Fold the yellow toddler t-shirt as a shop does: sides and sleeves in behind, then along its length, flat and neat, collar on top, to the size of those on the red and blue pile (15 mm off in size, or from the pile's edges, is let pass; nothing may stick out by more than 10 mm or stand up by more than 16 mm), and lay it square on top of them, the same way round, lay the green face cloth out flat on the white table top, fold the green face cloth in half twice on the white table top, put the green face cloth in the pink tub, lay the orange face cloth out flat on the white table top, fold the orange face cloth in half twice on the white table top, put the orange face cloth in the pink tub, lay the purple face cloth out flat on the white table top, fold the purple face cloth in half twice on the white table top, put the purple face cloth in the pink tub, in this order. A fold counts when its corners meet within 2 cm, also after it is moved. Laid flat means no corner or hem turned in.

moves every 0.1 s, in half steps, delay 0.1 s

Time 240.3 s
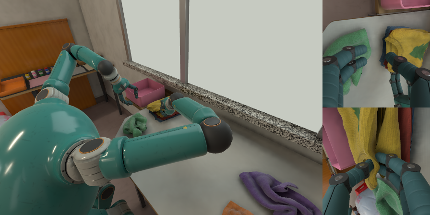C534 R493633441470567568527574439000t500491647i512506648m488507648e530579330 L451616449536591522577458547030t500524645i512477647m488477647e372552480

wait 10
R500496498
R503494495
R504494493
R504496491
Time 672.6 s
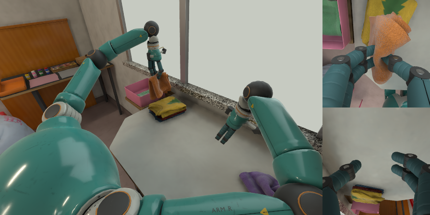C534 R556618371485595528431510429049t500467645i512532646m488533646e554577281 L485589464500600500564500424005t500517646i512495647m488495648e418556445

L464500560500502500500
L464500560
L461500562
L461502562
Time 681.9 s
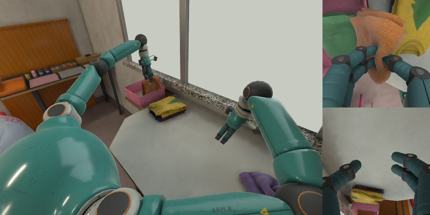C534 R556618371485595528431510429049t500467645i512532646m488533646e554577281 L472607491511598482549479415005t500518646i512495647m488496647e415568450

L497514505
L495516507
L490516510
L489514514
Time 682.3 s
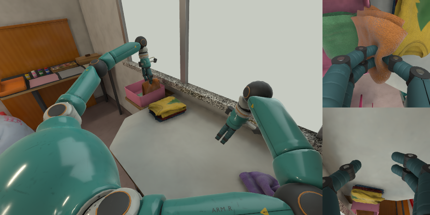C534 R556618371485595528431510429049t500467645i512532646m488533646e554577281 L471610492511598482549479415005t500517646i512495647m488496647e414569451

L489512516502500500500
L489512516504500503500
L487512514505500503500
L489512512
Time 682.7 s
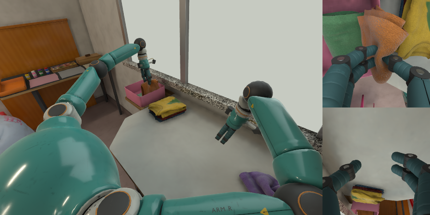C534 R556618371485595528431510429049t500467645i512532646m488533646e554577281 L469613495509598483549481415005t500517646i512495647m488496647e414570451

L489508512504500503500
L492506511
L497504505502502500500
hold
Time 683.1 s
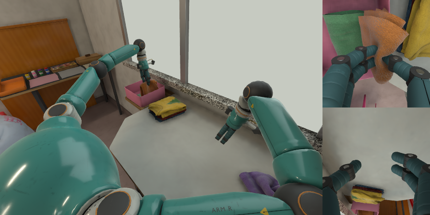C534 R556618371485595528431510429049t500467645i512532646m488533646e554577281 L467615497508599486549483415005t500517646i512495647m488496647e413571452

hold
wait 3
L495500503502498500500
L492504509504498503500
L489506512504498503500
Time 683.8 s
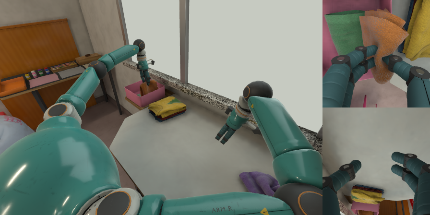C534 R556618371485595528431510429049t500467645i512532646m488533646e554577281 L466615498508599487550485415005t500517646i512495647m488496647e412571452

L489508514505498503500
L487510516505498503500
L487510516505498503500
L486512518505496503500
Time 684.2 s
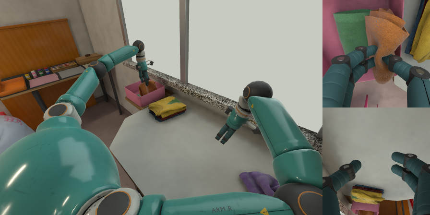C534 R556618371485595528431510429049t500467645i512532646m488533646e554577281 L463617501505599490551489415005t500517646i512495647m488496647e412571452

L486514518507496504500
L486516518507494504500
L486516518507494504500
L486518518507496505500
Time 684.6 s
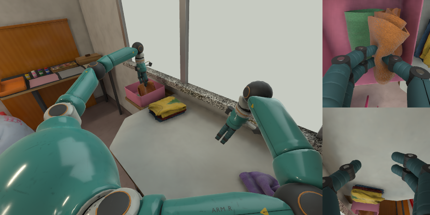C534 R556618371485595528431510429049t500467645i512532646m488533646e554577281 L460620505503600496555495417005t500517646i512495647m488496647e410572452

L487520516507496505500
L489520514507496505500
L489518514509496506500
L489518514509496506500
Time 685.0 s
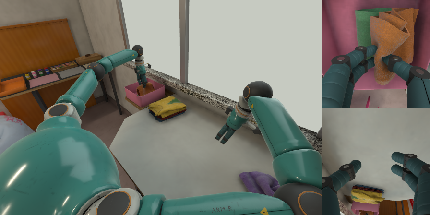C534 R556618371485595528431510429049t500467645i512532646m488533646e554577281 L457624509499600501557502418005t500517646i512494647m488495648e409573453

L489518512507496504500
L492518511507496504500
L492516511507496505500
L494516509505496505500
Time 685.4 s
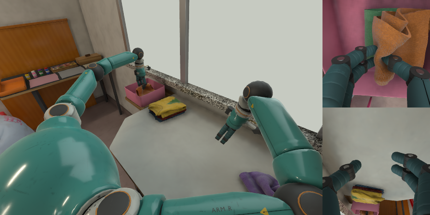C534 R556618371485595528431510429049t500467645i512532646m488533646e554577281 L455628511495600507560508420005t500517646i512494647m488495648e407575453

L495514505505496503500
hold
hold
hold
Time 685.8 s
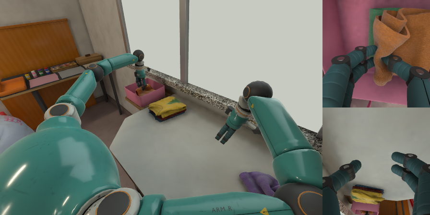C534 R556618371485595528431510429049t500467645i512532646m488533646e554577281 L454630512493599510561512422005t500517646i512494647m488495648e406575453

L505492495496500497500
L510482490493498495500
L513474486491496494500
L514472482491496494500
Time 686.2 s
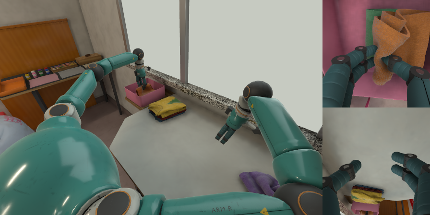C534 R556618371485595528431510429049t500467645i512532646m488533646e554577281 L455628511495600506562508422005t500517646i512494647m488495648e407575453

L514470480491498494500
L516466479491498494500
L519462477e507478493
L519460475
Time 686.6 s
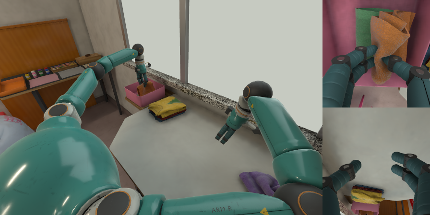C534 R556618371485595528431510429049t500467645i512532646m488533646e554577281 L459621506500600500564500423005t500517646i512495647m488495648e409573453

L516458479
L513456484
L508452489
L504450493
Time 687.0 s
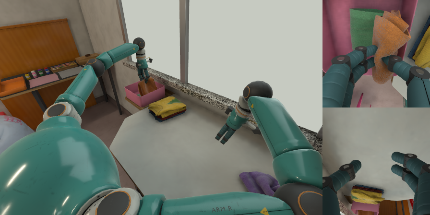C534 R556618371485595528431510429049t500467645i512532646m488533646e554577281 L463611502500600500564500423005t500517646i512495647m488495648e410568451

L501450494
L501450494
L502452492
L502456490
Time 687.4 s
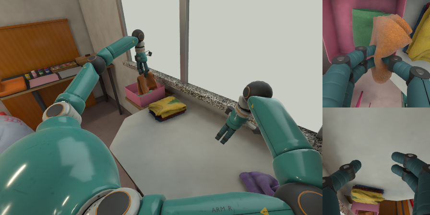C534 R556618371485595528431510429049t500467645i512532646m488533646e554577281 L463601501500600500564500423005t500517646i512495647m488495648e414564449

L502460488
L502466488
L500470490
L500474492
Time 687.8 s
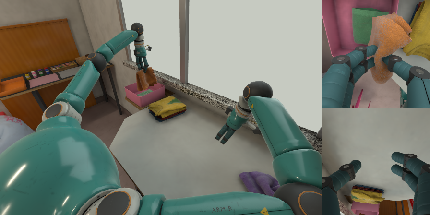C534 R556618371485595528431510429049t500467645i512532646m488533646e554577281 L463592499500600500564500423005t500517646i512495647m488495648e416560448

L499486494
L500496498
L500500500
hold
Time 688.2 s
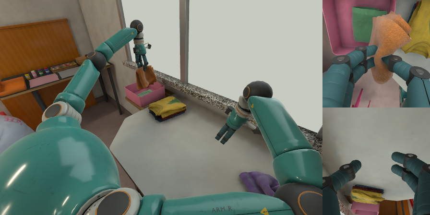C534 R556618371485595528431510429049t500467645i512532646m488533646e554577281 L463590498500600500564500423005t500517646i512495647m488495648e416558447

hold
hold
hold
hold
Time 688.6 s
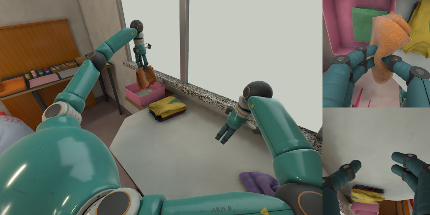C534 R556618371485595528431510429049t500467645i512532646m488533646e554577281 L463590498500600500564500423005t500517646i512495647m488495648e416558447

hold
hold
hold
hold
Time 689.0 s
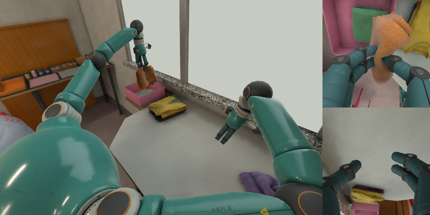C534 R556618371485595528431510429049t500467645i512532646m488533646e554577281 L463590498500600500564500423005t500517646i512495647m488495648e416558447

hold
hold
hold
hold
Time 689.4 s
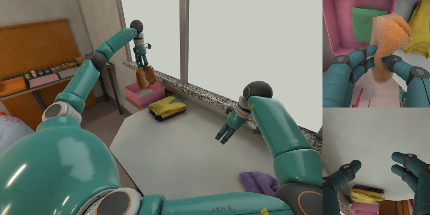C534 R556618371485595528431510429049t500467645i512532646m488533646e554577281 L463590498500600500564500423005t500517646i512495647m488495648e416558447

hold
hold
hold
hold
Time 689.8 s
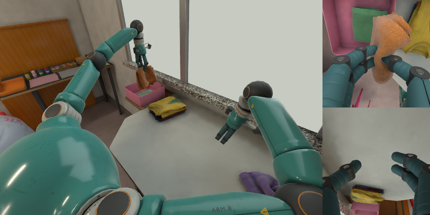C534 R556618371485595528431510429049t500467645i512532646m488533646e554577281 L463590498500600500564500423005t500517646i512495647m488495648e416558447

R500500498 L509498487
R503500496 L515498474
R503500496 L518498469
R503500496 L521498467
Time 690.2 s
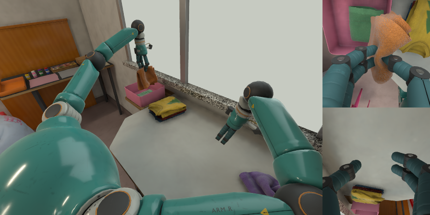C534 R557618370485595528431510429049t500467645i512532646m488533646e554577281 L466589494500600500564500423005t500517646i512495647m488495648e415558447

R505498495 L523498464
R505498495 L526496460
R503500495 L527496456
R503500495 L527498454
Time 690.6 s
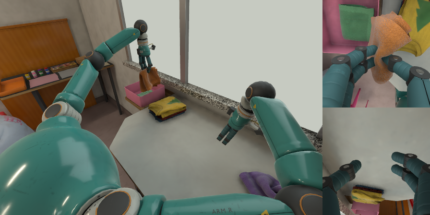C534 R558618369485595528430510429049t500467645i512532646m488533646e554577280 L471589486500600500564500423005t500517646i512495647m488495648e414558447

R505500493 L530498453
R505500493 L532498451e507490493
R505500493 L532500449
R505498493 L533500447
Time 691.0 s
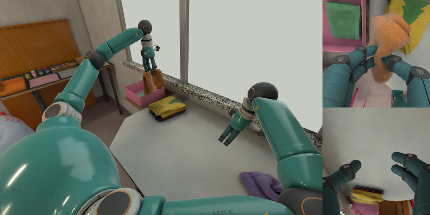C534 R559618368485595528431510429049t500467645i512532646m488533646e554577279 L478589476500600500564500423005t500517646i512495647m488495648e415557447

R505498495 L533500445
R505500493 L533500445
R505500493 L536500444
R505500493 L536502440
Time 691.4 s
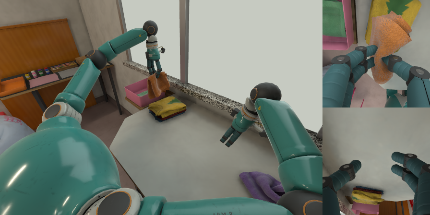C534 R560618366485595528431510429049t500467645i512532646m488533646e554577278 L485589464500600500564500423005t500517646i512495647m488495648e418556445

R507500493 L536502440
R508498491 L536502440
R506498491 L537504438
R505500493 L537504436e530490483
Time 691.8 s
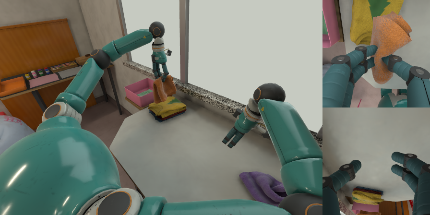C534 R561618365485595528431510429049t500467645i512532646m488533646e554577277 L494589451500600500564500423005t500517646i512495647m488495648e423555443

R507500493 L539504436
R508500491 L539504436
R508498491 L539504438
R505498493 L539504438
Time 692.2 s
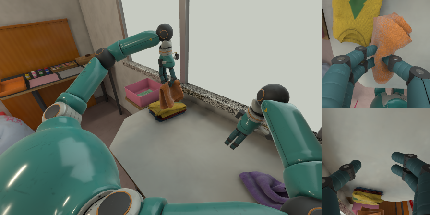C534 R563618363485595528431510429049t500467645i512532646m488533646e553577275 L503590437500600500564500423005t500517646i512495647m488495648e431554440

R505500493 L539506436
R506500491 L539506436
R508500491 L539506438
R508500491 L539508438
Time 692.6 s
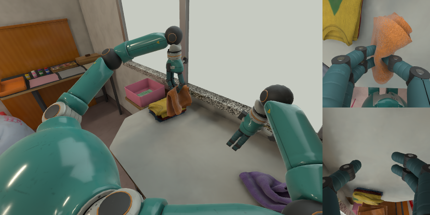C534 R564617361485595528431510429049t500467645i512532646m488533646e553577274 L511591423500600500564500423005t500517646i512495647m488495648e440553434

R505498493 L539510438e540494465
R505498493 L539512438
R505498493 L538512440
R505500493 L538514442
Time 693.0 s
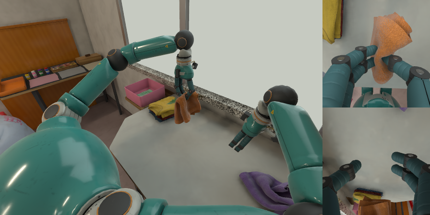C534 R566617360485595528430510429049t500467645i512532646m488533646e553577273 L520594410500600500564500423005t500517646i512495647m488495648e449553427

R505500493 L536514444
R505500493 L535516446
R505500493 L535516448
R505500493 L534518452
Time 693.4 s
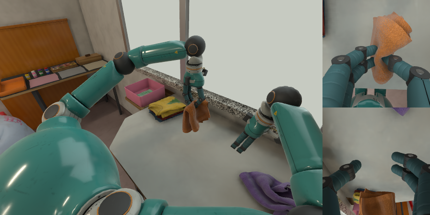C534 R567617358485595528431510429049t500467645i512532646m488533646e553577272 L528597398500600500564500423005t500517646i512495647m488495648e457554418

R505498493 L531518455
R505498493 L531518457
R505500495 L531520459
R505500495 L528522461
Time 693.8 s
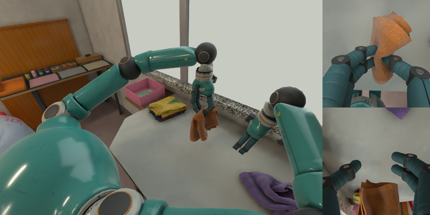C534 R568617357485595528431510429049t500467645i512532646m488533646e553577271 L536601388500600500564500423005t500517646i512495647m488495648e465557409

R505500495 L525524464
R503500495 L525524468
R503500495 L522524472
R503500495 L522524472
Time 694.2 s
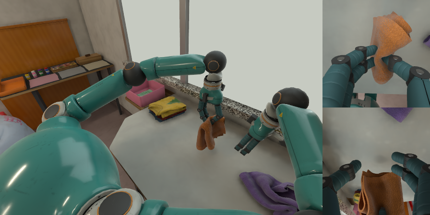C534 R569617356485595528431510429049t500467645i512532646m488533646e553577270 L541606380500600500564500423005t500517646i512495647m488495648e470560401

R505500497 L519524475
R503500496 L516520479
L511512488
hold
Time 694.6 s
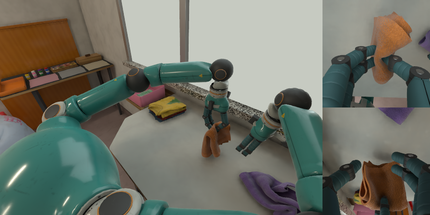C534 R570617355484595528430510429049t500467645i512532646m488533646e553577269 L545611375500600500564500423005t500517646i512495647m488495648e474563394

hold
hold
hold
hold
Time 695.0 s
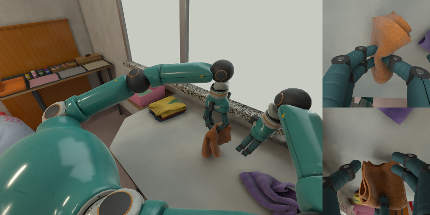C534 R570617355485595528430510429049t500467645i512532646m488533646e552577269 L545611375500600500564500423005t500517646i512495647m488495648e474564393

hold
hold
hold
hold
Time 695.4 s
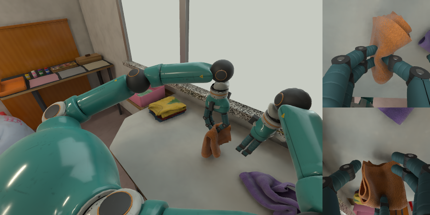C534 R570617355485595528430510429049t500467645i512532646m488533646e553577269 L545611375500600500564500423005t500517646i512495647m488495648e474564393

hold
hold
hold
hold
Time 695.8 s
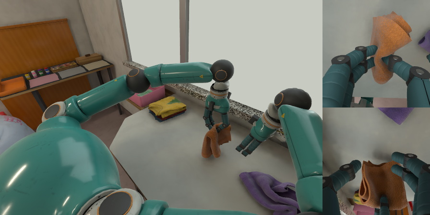C534 R570617355485595528430510429049t500467645i512532646m488533646e552577269 L545611375500600500564500423005t500517646i512495647m488495648e474564393

hold
hold
L498508502
L495514503
L495518507
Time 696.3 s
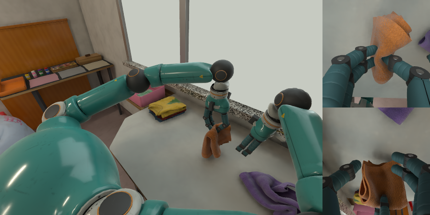C534 R570617355485595528431510429049t500467645i512532646m488533646e552577269 L545611375500600500564500423005t500517646i512495647m488495648e474564394

L494518509
L491518513
L489518514
L486516518
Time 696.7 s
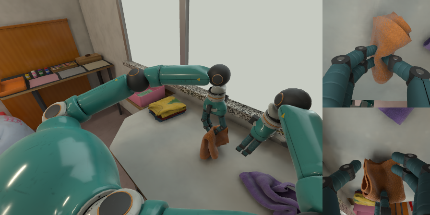C534 R570617355484595528431510429049t500467645i512532646m488533646e552577269 L544615377500600500564500423005t500517646i512495647m488495648e473565399

L484514519
L481514523
L481514525
L481512525
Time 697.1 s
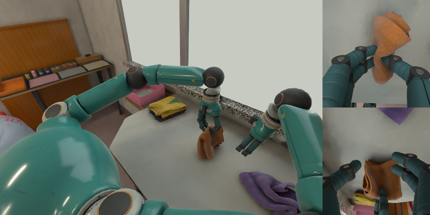C534 R570617355484595528430510429049t500467645i512532646m488533646e552577269 L540619381500600500564500423005t500517646i512495647m488495648e470566406

L481512525e482494531
L478512526
L478510526
L478514526
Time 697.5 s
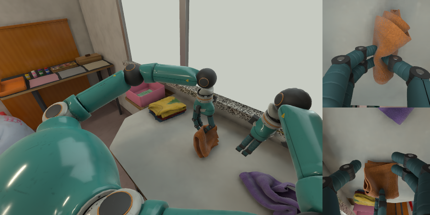C534 R570617355484595528430510429049t500467645i512532646m488533646e552577269 L536621387500600500564500423005t500517646i512495647m488495648e466565413

L481516525
L483520523
L484522519
L484524519
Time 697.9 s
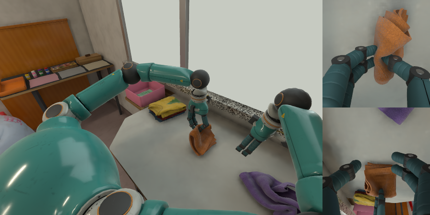C534 R570617355484595528430510429049t500467645i512532646m488533646e552577269 L531625392500600500564500423005t500517646i512495647m488495648e462566420

L486526518
L486526518498498500500
L487526516
L489524516496500497500
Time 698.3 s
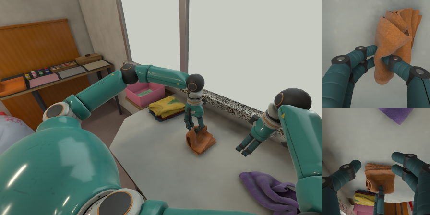C534 R570617355484595528430510429049t500467645i512532646m488533646e552577269 L528631396500600499564499423005t500517646i512495647m488495648e459569425

L489524514495500495500
L489524514
L492524511496500497500
L494522509495500497500
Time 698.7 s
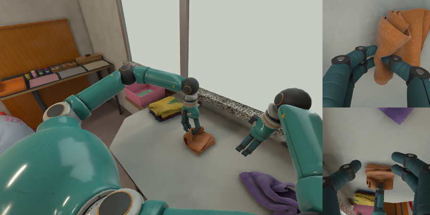C534 R570617355485595528431510429049t500467645i512532646m488533646e553577269 L525636399503600497564496423005t500517646i512495647m488495648e456572429

L495520507495500497500
L495518505496500497500
L495516505498500498500
L497510504
